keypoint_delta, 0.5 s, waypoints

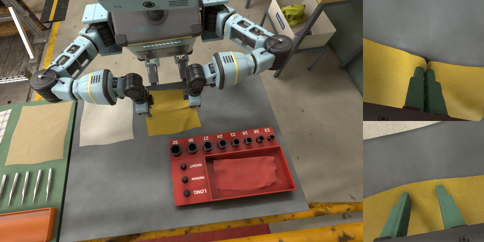R -197 761 401, 6 100 1, -10 0 100, 36. L 11 752 422, -5 100 -1, 10 -1 -99, 3. Base. Camera 775, -5 91 41, 100 6 0

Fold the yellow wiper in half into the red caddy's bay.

R500506500499500510501500490 L500500500501500496500500505 B500500500
